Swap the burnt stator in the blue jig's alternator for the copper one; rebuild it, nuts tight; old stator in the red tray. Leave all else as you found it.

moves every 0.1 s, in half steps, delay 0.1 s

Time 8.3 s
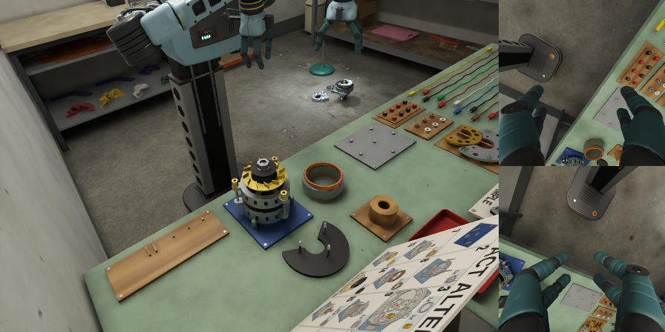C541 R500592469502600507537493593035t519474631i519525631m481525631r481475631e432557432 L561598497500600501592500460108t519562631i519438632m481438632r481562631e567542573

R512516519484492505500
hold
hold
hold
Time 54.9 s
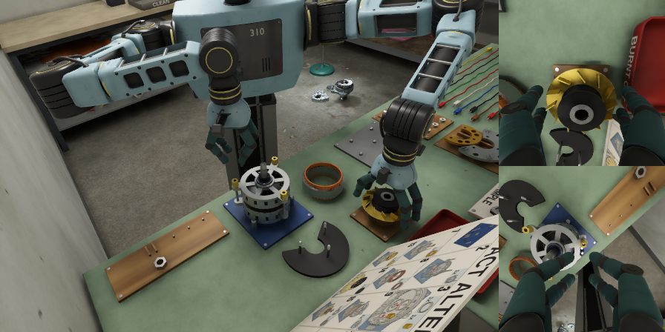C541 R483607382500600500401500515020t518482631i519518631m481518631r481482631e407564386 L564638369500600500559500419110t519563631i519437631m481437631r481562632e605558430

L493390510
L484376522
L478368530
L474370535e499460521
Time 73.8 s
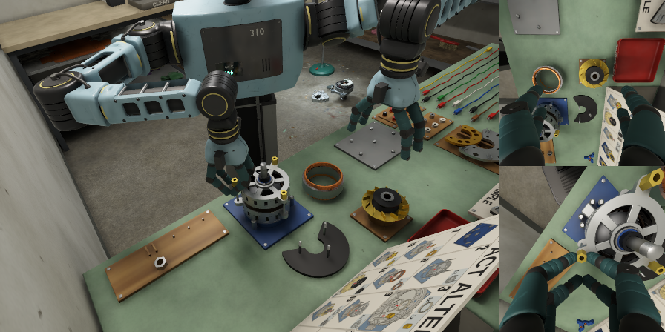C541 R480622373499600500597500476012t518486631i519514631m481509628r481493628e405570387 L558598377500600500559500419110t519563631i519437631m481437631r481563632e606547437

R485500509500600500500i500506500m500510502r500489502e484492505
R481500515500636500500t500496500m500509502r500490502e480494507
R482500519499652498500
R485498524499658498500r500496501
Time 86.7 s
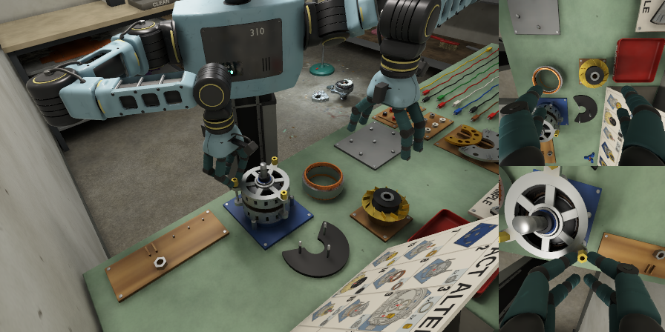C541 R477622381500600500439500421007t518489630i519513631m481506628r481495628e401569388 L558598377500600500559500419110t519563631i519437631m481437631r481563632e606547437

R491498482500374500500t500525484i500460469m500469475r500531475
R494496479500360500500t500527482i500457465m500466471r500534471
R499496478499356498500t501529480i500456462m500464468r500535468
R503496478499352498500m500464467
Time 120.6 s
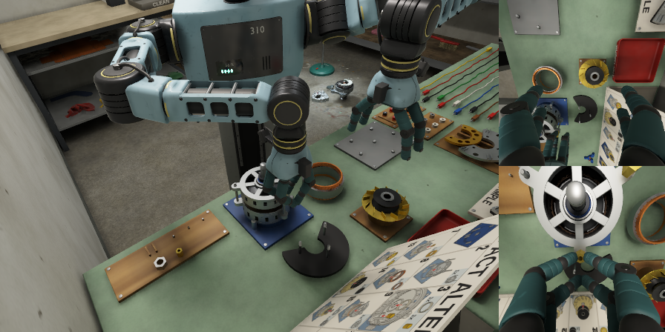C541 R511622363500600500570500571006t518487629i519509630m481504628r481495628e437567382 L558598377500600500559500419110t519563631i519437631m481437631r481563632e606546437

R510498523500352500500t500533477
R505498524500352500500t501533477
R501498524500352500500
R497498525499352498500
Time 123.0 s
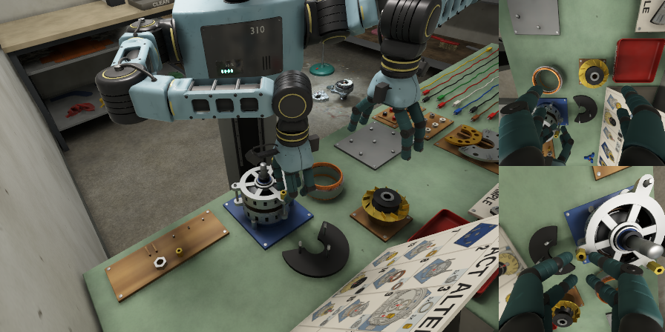C541 R512622367500600500488500599025t519478630i519520631m481517630r481483630e437567383 L558598377500600500559500419110t519563631i519437631m481437631r481563632e606546437

R490498480500648500500t500503500i500498500m500501501r500499501
R485500481500648500500t500507498i500488497m500489497r500511497
R482500483500648500500t500505500i500495500m500496500r500504500
R480498487500648500500t500504500i500496500m500496500r500504500
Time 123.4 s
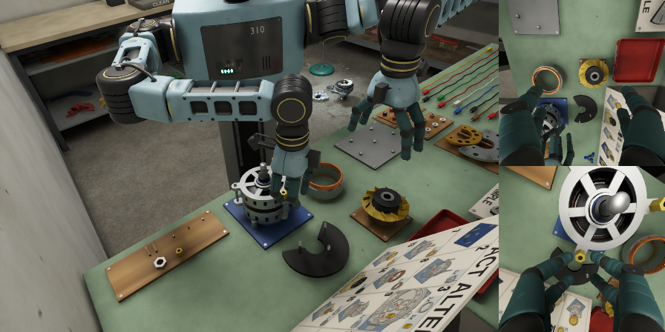C541 R511622363500600500564500577016t519483630i519515630m481516630r481485630e437567382 L558598377500600500559500419110t519563631i519437631m481437631r481563632e606546437

R478498491500640500500t500498501i500498501m500498501r500502501
R485498497500598500500i500496501m500497501r500503501
R490498500500552500500i500496500m500496500r500503500
R496500501500514500500t500507497i500490496m500491496r500509496
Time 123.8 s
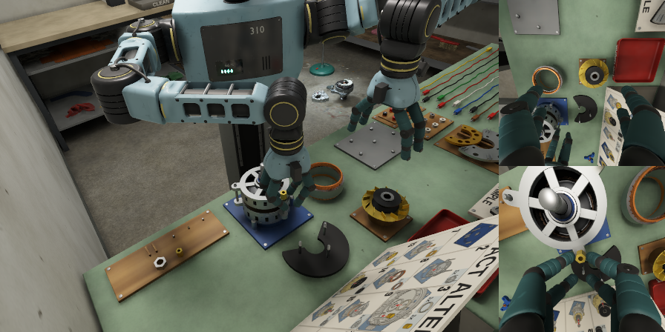C541 R509622362500600500598500520014t519483631i519512631m481513631r481487631e435567382 L558598377500600500559500419110t519563631i519437631m481437631r481563632e606546437

R498500501500490500500t500523489i500470481m500470482r500530482
R504500505500448500500t500534479i500456461m500458463r500542463
R510498507500406500500t500535475i500454453m500460458r500540459
R515496513500374500500t500534476m500460459
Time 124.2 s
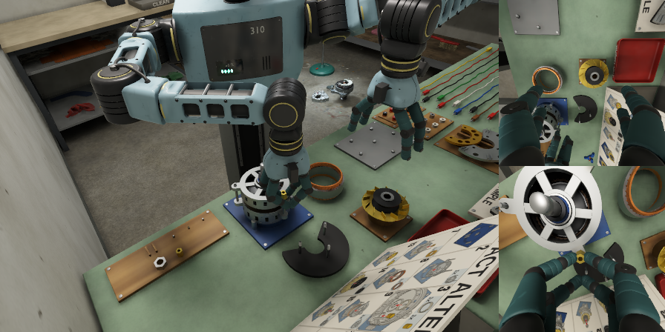C541 R509623362500600500595500530006t519488629i519510630m481505628r481495627e435567382 L558598377500600500559500419110t519563631i519437631m481437631r481563632e606546437

R515496516499360498500t500533477
R513496520499354498500
R510496523499352498500
R507496525500352500500
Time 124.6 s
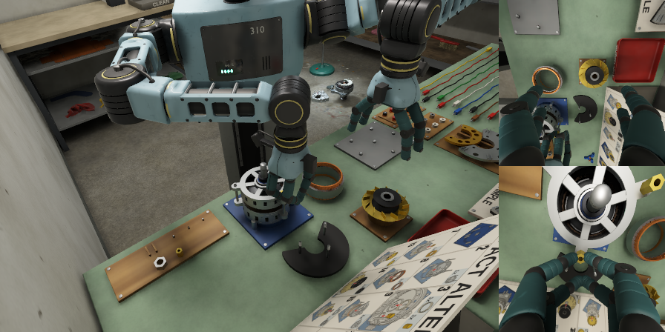C541 R511622364500600500549500587006t519488629i519509630m481504627r481496627e437567382 L558598377500600500559500419110t519563631i519437631m481437631r481563632e606546437

R502496526498352501500
R497496525498352501500
R495496524500360500500t500526484i500461468m500467472r500533472
R495496516500400500500t500510496i500484492m500487493r500513493
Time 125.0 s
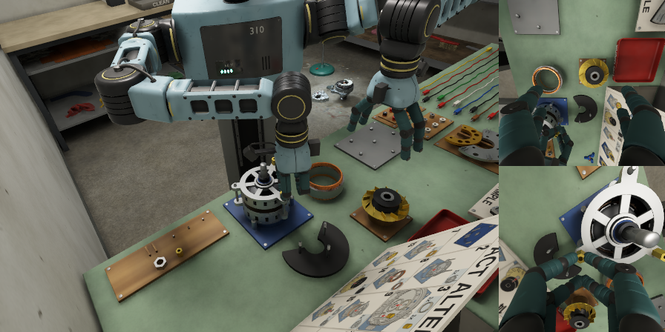C541 R512622367500600500471500596006t519488629i519510630m481504627r481496627e436567382 L558598377500600500559500419110t519563631i519437631m481437631r481563632e606546437

R497496510500448500500t500499500i500501500m500501500r500499500
R501498504500486500500t500497500i500503500m500503500r500497500
R501498502500510500500t500495500i500504500m500504500r500496500
R504498495500552500500t500492501i500508500m500510502r500490502
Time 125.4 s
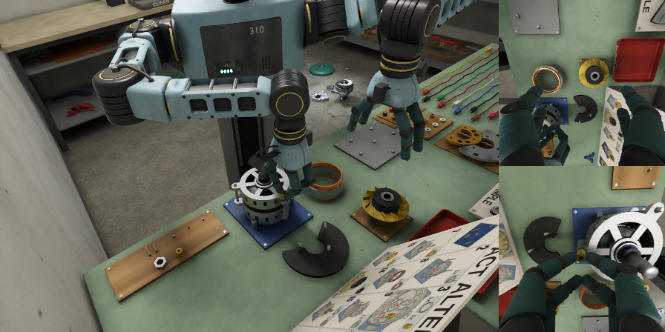C541 R511622369500600500443500582012t519485629i519513631m481508628r481492628e436567382 L558598377500600500559500419110t519563631i519437631m481437631r481563632e606546437

R503500488500594500500t499494501i500508500m500511502r500489502
R501500482500626500500t499498501m500510502r500490502
R499500478500640500500i500502500
R496498478500646500500t500500501r500496501
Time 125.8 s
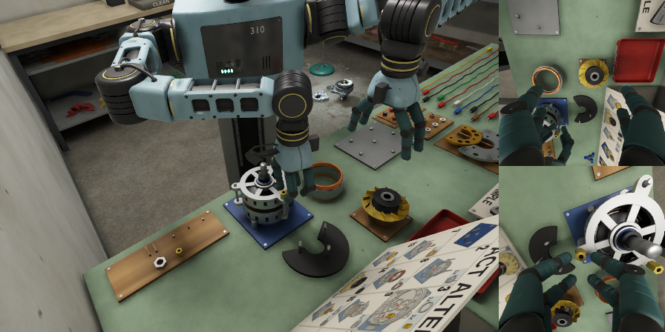C541 R512622367500600500488500599026t518479630i519521631m481518630r481482630e437567383 L558598377500600500559500419110t519563631i519437631m481437631r481563632e606546437

R491498479498648501500t500502501i500498500m500500501r500500501
R487498483498648501500t500507498i500487496m500488496r500512497
R483498485500648500500t500504500i500496500m500497500r500503500
R479498489499648498500t500504501i500497501m500497501r500503501
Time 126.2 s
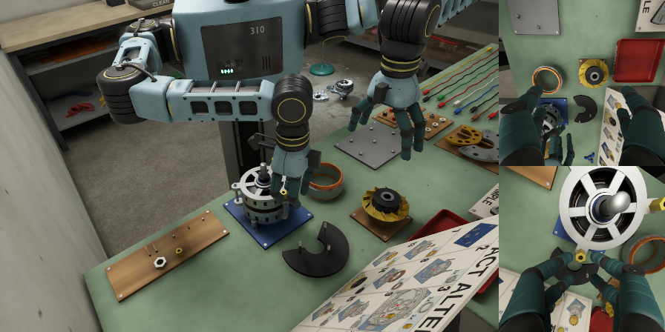C541 R511622363500600500564500577015t518483630i519515629m481514629r481485630e437567382 L558598377500600500559500419110t519563631i519437631m481437631r481563632e606546437

R478500491499640498500t500498501i500499502m500500502r500501502
R482500496500598500500m500498501r500503501
R490500500500552500500i500496500m500496500r500504500
R496498501500514500500t500508497i500490496m500490496r500510496
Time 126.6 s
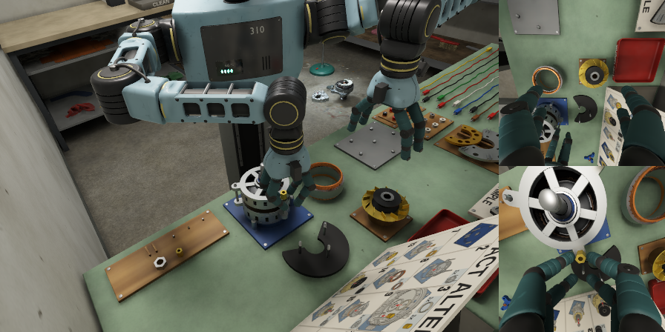C541 R509622362500600500598500520015t518482631i519513631m481513631r481487631e435567382 L558598377500600500559500419110t519563631i519437631m481437631r481563632e606546437

R500498503500490500500t500522490i500471483m500472483r500528483
R505498504500448500500t500532480i500458464m500460465r500541465
R510498507500406500500t500535475i500455454m500460459r500540458
R514496512500374500500t500533477i500455455m500461461r500539460
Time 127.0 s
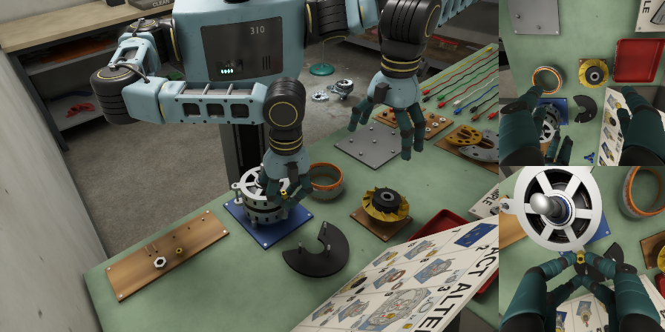C541 R509622362500600500595500530006t518488629i519510630m481505627r481495628e435567382 L558598377500600500559500419110t519563631i519437631m481437631r481563632e606546437

R515496516500360500500t500533477r500540460
R513496520500354500500
R510496523500352500500
R507496525500352500500
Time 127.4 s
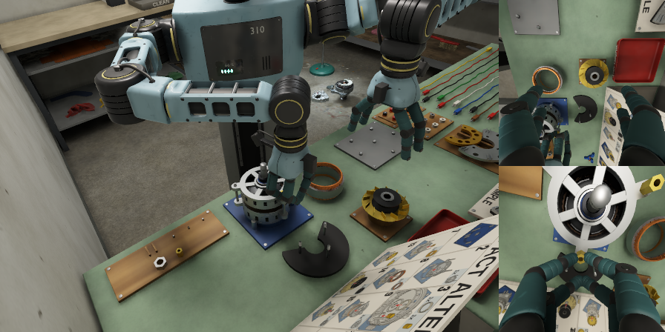C541 R511622364500600500549500587006t518488629i519510630m481505627r481496627e437567383 L558598377500600500559500419110t519563631i519437631m481437631r481563632e606546437

R502496526500352500500
R498496524500352500500
R495496524500360500500
R496496518500396500500
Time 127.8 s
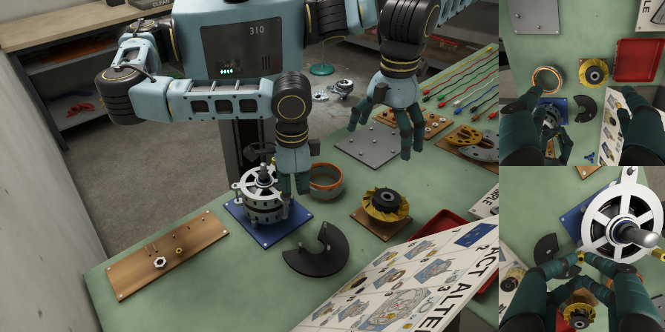C541 R512622367500600500471500596006t518488629i519510630m481505627r481496627e436567382 L558598377500600500559500419110t519563631i519437631m481437631r481563632e606546437

hold
hold
R501496504
hold
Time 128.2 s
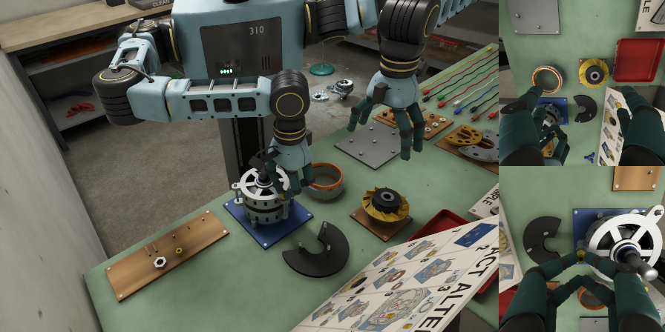C541 R511622369500600500440499580006t518488629i519510630m481505627r481496627e436567382 L558598377500600500559500419110t519563631i519437631m481437631r481563632e606546437

hold
R500498503
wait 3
R501498502500504500500t501529482i500458463m500464468r500536467
R502496503499508498500t500513494i500479488m500483489r500518489
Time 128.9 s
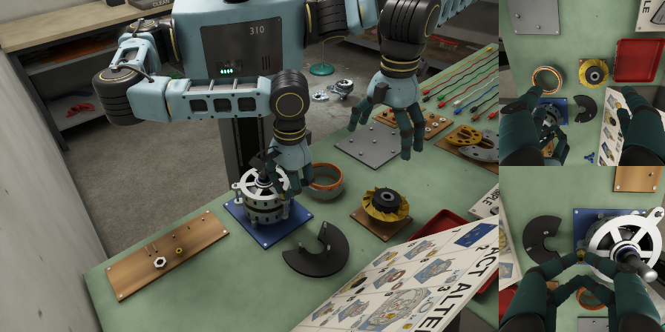C541 R511622369500600500439499579006t518488629i519510630m481505627r481496627e436567382 L558598377500600500559500419110t519563631i519437631m481437631r481563632e606546437

R504496502499512498500t500499500i500501500m500501500r500499500
R503496500499520498500t499497500i500503500m500504500r500496500
R504498495500556500500t500496500i500504500m500506500r500494500
R506498488500594500500t500493501i500507500m500510501r500489501
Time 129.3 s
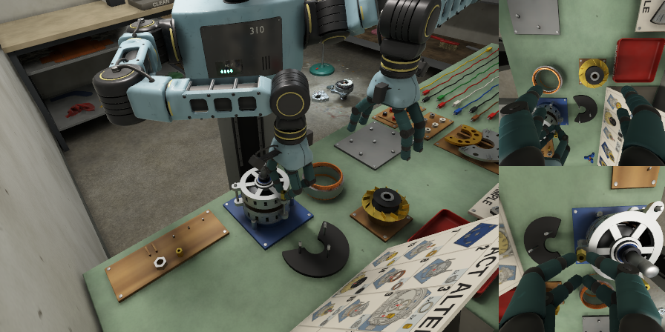C541 R512622369500600500449500586013t518485629i519514630m481509627r481492628e436567382 L558598377500600500559500419110t519563631i519437631m481437631r481563632e606546437

R504498482500626500500i500507501m500511503r500489503
R500498480500640500500t500497502m500509503r500491503
R493500478500646500500m500506502r500494502
R490500480500648500500t500502501i500499500m500501501r500499501
